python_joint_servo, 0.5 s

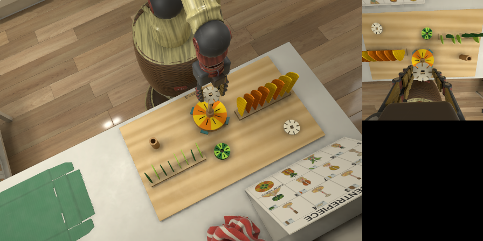R joints -15 -16 23 113 0 59 -5, 407 102 225, 1 0 -100, 34 -94 0, 56. Torso joints 137. Camera 780 29 1028, -34 -4 -94, 12 99 -8
arm.servo_j([-0.260, -0.277, 0.408, 1.978, 0.003, 1.023, -0.086])
arm.gripper.move(0.056)
torso.move(0.137)

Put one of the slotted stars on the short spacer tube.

arm.servo_j([-0.259, -0.272, 0.427, 1.993, 0.004, 0.984, -0.087])
arm.gripper.move(0.047)
